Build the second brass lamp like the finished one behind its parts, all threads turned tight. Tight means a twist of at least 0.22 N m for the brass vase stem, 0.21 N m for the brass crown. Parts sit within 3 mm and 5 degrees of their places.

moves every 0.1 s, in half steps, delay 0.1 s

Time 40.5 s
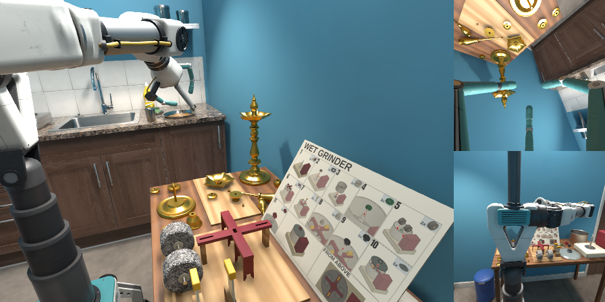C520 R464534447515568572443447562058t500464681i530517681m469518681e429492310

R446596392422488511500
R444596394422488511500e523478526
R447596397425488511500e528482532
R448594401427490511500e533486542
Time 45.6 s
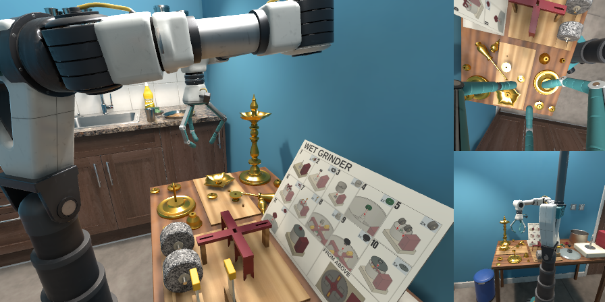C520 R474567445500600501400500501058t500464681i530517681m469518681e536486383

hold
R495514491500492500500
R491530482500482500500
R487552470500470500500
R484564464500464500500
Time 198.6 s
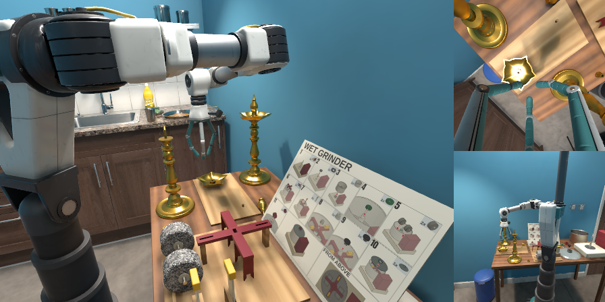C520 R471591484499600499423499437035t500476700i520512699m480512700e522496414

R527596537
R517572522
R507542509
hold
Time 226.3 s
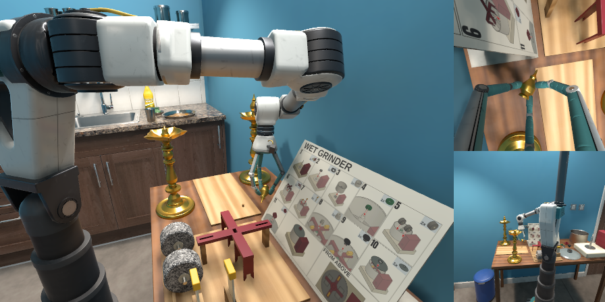C520 R526611445494599486409501541029t500476699i518510699m485509698e538502374

R532506534500570500500
R530514532500570500500
R530518532502570499500
R529522531502572499500
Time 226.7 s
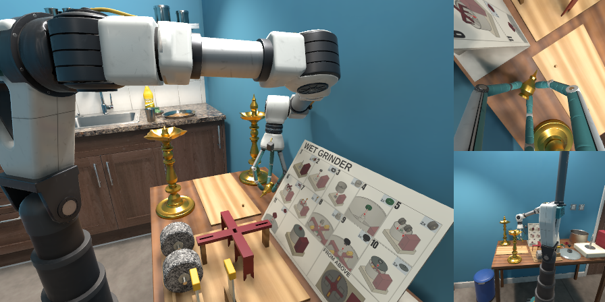C520 R532612451489599489433501574029t500476699i518510699m485509698e537503377

R529524531502570499500
R527526527500568500500i489487495m511488495
R533540520500554500500
R534548511498540501500
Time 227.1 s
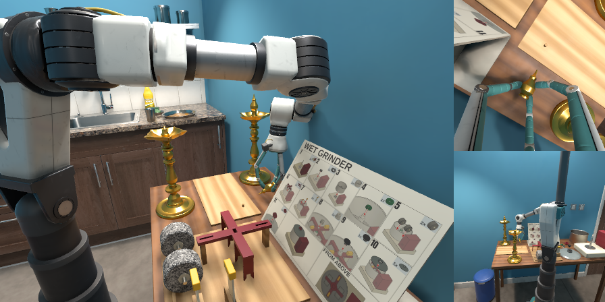C520 R534614458486599495467500595029t500476699i518510699m485509698e536506381

R532548502498524501500
R529540498
R518506501500496503500 B500500500
hold
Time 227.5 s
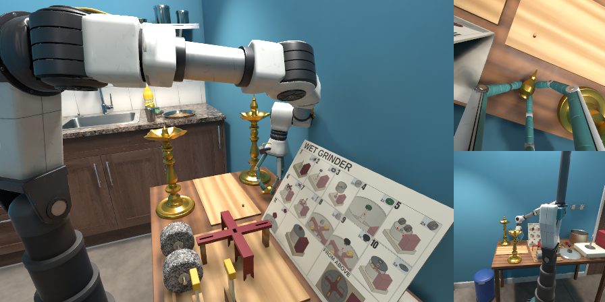C520 R534619460486599498484500599030t500476699i519510699m485509698e535510383

hold
Ri490488496m510488496
hold
R505508503498500501500 B500500500
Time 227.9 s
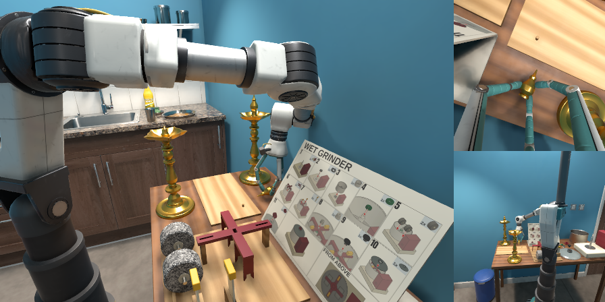C520 R534619459485599496480500598030t500476699i519510699m485509698e535510382

R498508501
R493508501
R489508499
hold
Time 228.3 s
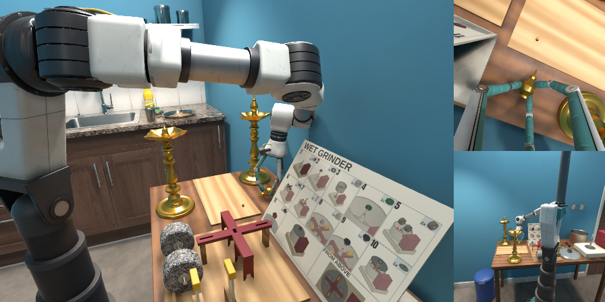C520 R533619458485599496480501598030t500476699i519510699m485509699e535509382

hold
hold
hold
R491494502 B500500500
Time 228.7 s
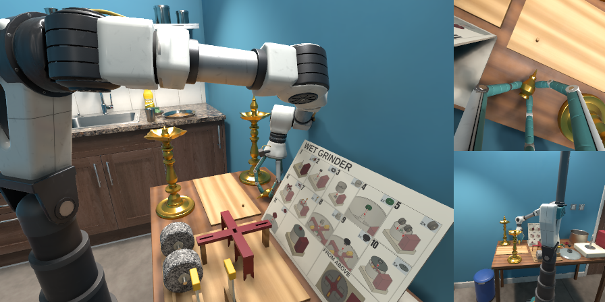C520 R532620458484599496480501598030t500476699i519510699m485509699e535509381

R485492497
R475484491m509488496
R465476484500498500500
R457462481500486500500
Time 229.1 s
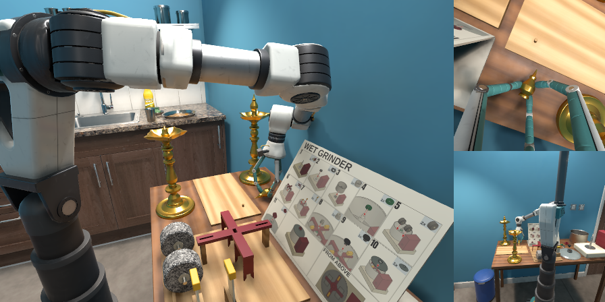C520 R531620458484599496480501598030t500476699i519510699m485509699e535508381

R450454476500468500500
R435450472500444500500
R417452471500426500500
R402460485498414501500
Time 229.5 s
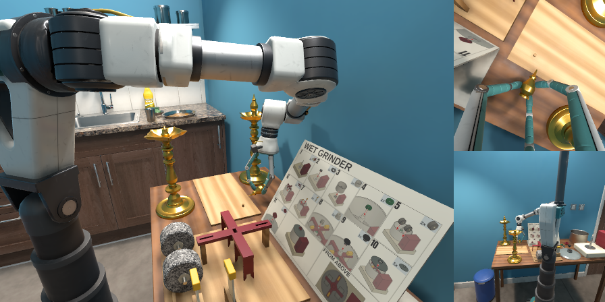C520 R524614454485599494465501594030t500476699i519510699m484509699e537505377

R394470504498408501500
R389482526498406501500e483494572
R386488539500406500500
R386494546499408498500
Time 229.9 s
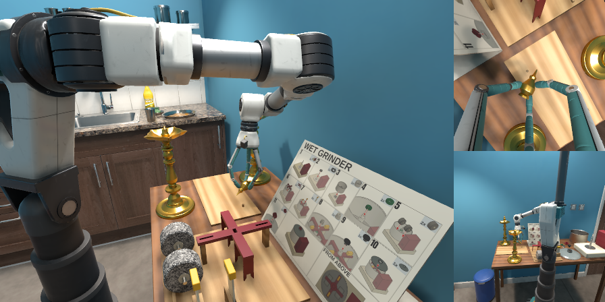C520 R507609453490599487424500564030t500476699i519510699m484509699e536503383

R388498552500408500500
R392504557500408500500
R397508563500408500500i491487496
R405514570500408500500
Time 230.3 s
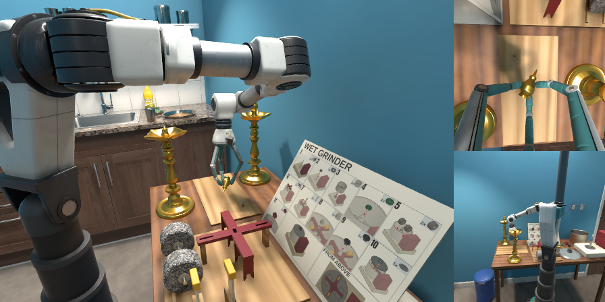C520 R489609461498599484401501516030t500476699i519510699m484509699e529504400

R414520578500408500500e429512604
R423528583500408500500
R433532583503412500500
R449536568503430500500
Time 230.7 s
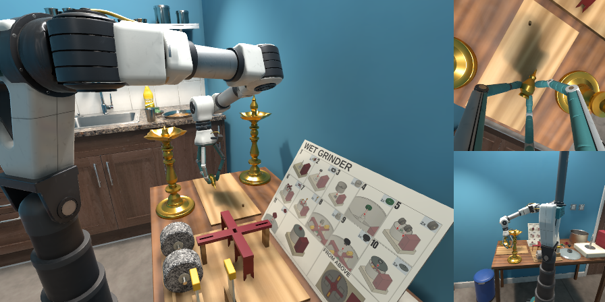C520 R475612474507599485407501463030t500475699i520509699m485509699e517506418

R466538547503452500500
R483532524
R492520509
R497510500500498500500
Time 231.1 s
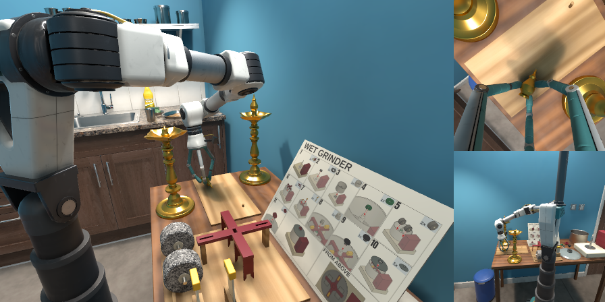C520 R469619484511599488425501434030t500475699i520509699m485509699e508510427

R499506498t500512497i492491497m506491497
Rt500504499i497497499m502497499
Rt500499500i501500500m499500500
Rt500499500i502500500m499501500
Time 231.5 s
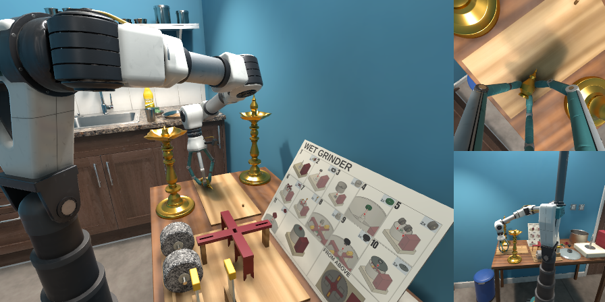C520 R469621485511599488425500434031t500475699i519509699m484509699e508511428

Rt500499500i502501500m499501500
Rt500499500i503501500m498501500
Rt500495500i505503500m494503500
Rt500494500i505504500m491505500
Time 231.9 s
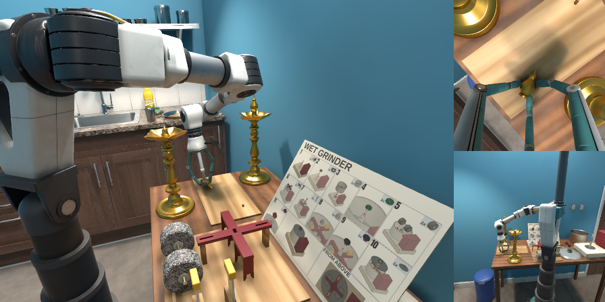C520 R469621485511599488425501434036t500472699i522511699m483510699e508511428

Rt500496500i504504500
Rt500501500
Rm498501500
hold
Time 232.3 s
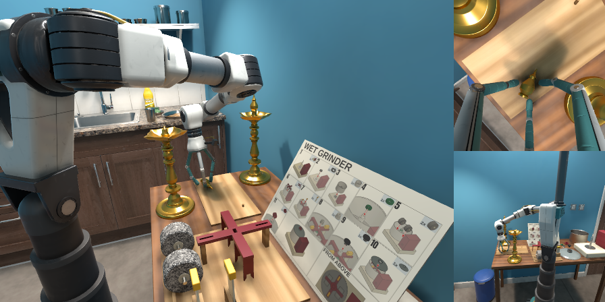C520 R469621484511599488425501434050t500468699i527515699m474515699e508511428

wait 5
R500476497505502503500t500505500i496498500m504498500
R502456496509506511500
R508442494519514524500i496498500m504498500
R511448489526520536500t500503499i496498499m504498499
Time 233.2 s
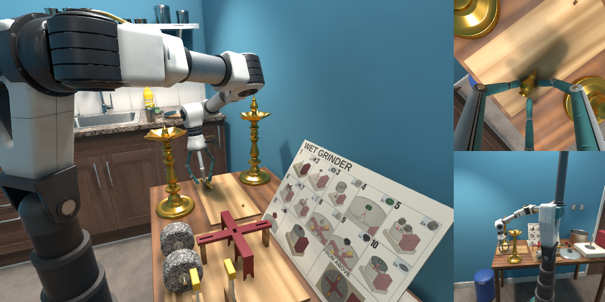C520 R469618485509599490424501434043t500473699i525514699m476514699e510509426

R516460485533524542500t500508498i491495498m509494498
R518470481536526546500t500501500i498499500m501499500
R520478480536526546500t500497501i503502501m497502501
R521484478534526547500
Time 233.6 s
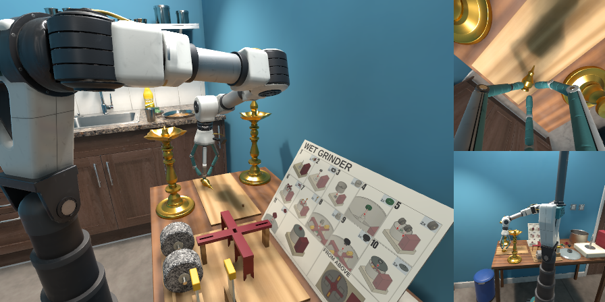C520 R470611484487599507418493444029t500479698i518510698m482510698e524509408

R521492476534526547500
R523496474534526547500
R525500473536526546500
R525502473536526546500
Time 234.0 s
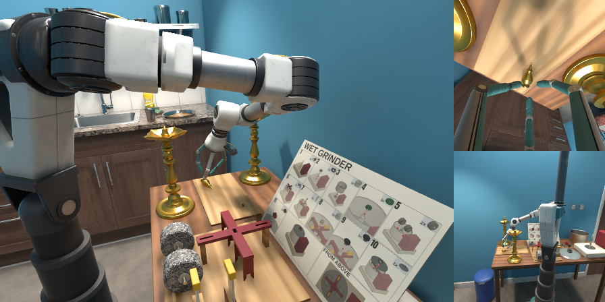C520 R472609481464589529413480454039t500474699i522513699m478513699e533514384

R523504474536526546500
R523508477533524542500e494554385
R516516485529520533500e486556411
R509520493521516524500
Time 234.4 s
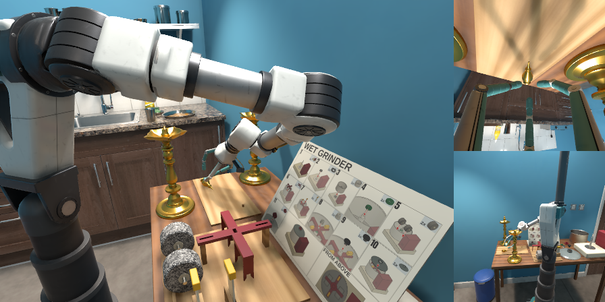C520 R475608479449569551415465461039t500474699i522513699m478513699e535522363

R500516500513510513500
hold
R496500501
hold
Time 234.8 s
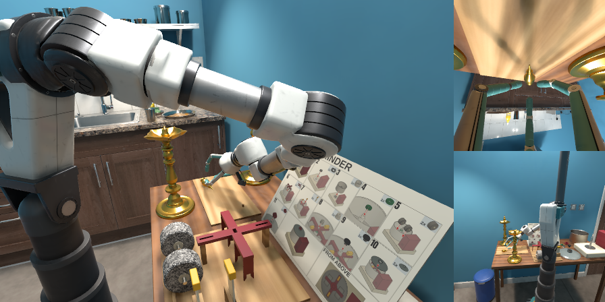C520 R476611479446558561416460464039t500474699i523513699m478513699e533529356

hold
hold
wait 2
R491510507501500502500
R481526515502500503500
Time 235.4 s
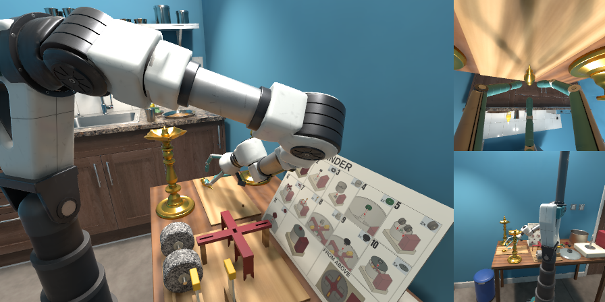C520 R476611479446558561416460464039t500474699i523513699m478513699e533529356

R473540524504500505500
R473544527
R476538524
R482528516
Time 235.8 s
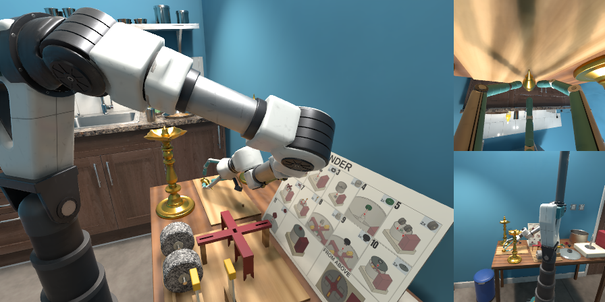C520 R473617483444555562417458463039t500474699i523513699m478513699e530535359

R489514509
hold
hold
Rt500502500i498499500m502499500
Rt500504500i496498500m504498500
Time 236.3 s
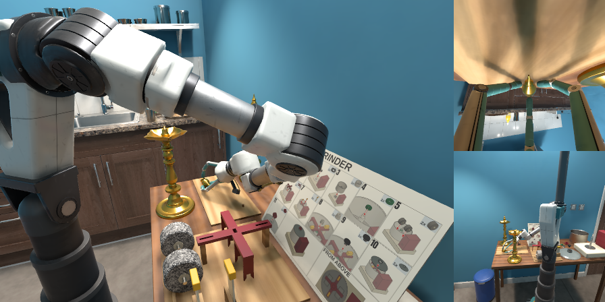C520 R471620484445555562417458463039t500474699i523513699m478513699e528539361

Rt500504500
Rt500499500i497498500m503498500
Rt500502499
R497498500t500507498i492495497m508495497
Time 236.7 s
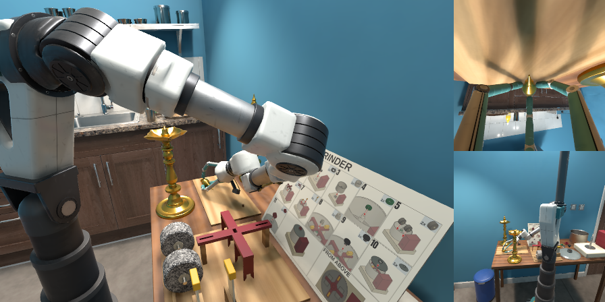C520 R471620484445555562417458463033t500476699i520511699m481511699e528539361

Rt500512497i486492495m514492495
Rt500512497i485491495m514492495
Ri486490495m512493496
hold
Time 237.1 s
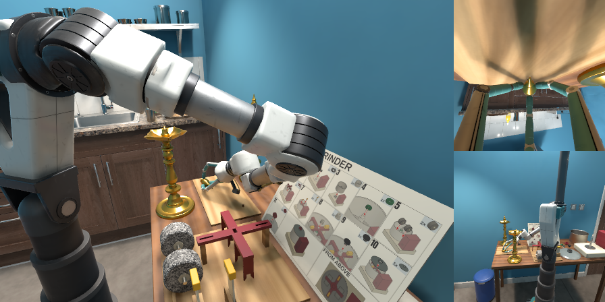C520 R471620484445555562417458463028t500479699i518512699m484510698e528539361

hold
R497494500i487489495
R497490500
R497482500
R497470500
R496450498499498496500i486490495m510495497
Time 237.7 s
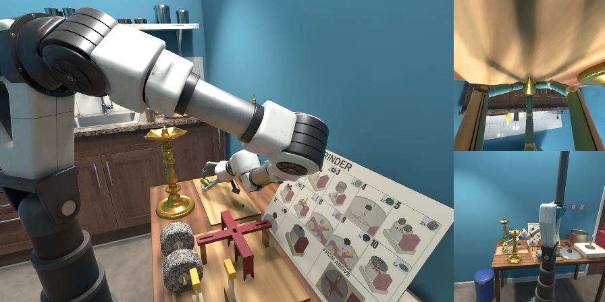C520 R471619484445556562417458463028t500479699i518510699m485509698e529538361

R493428498498494491500
R492406499494488479500e534412521
R488394497491482469500e533400530
R485382494488478459500e528398536
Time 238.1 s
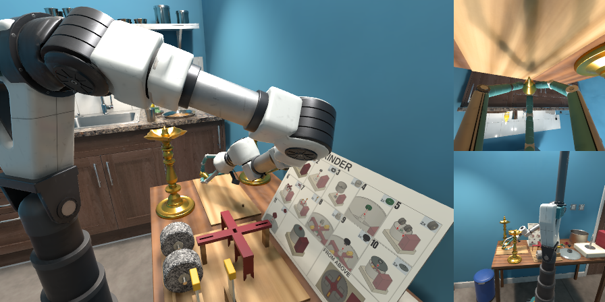C520 R470610484446559560416462461028t500479699i518510699m485510698e533530362

R483374491486474450500e522398541
R485364491484472441500e515402552
R484358492483472437500
R482356494482470435500
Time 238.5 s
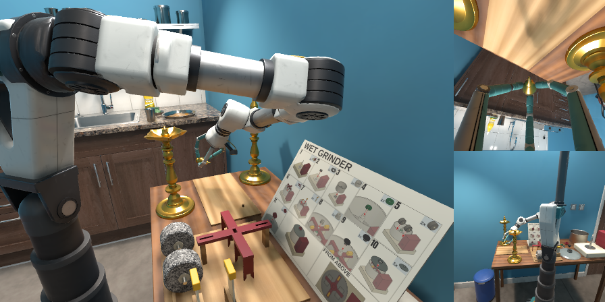C520 R468591482456575549415481451028t500479699i519511699m485510698e537512369

R481354492483470437500
R480354490483470437500
R477354487483470437500e470400605
R472358484482468435500
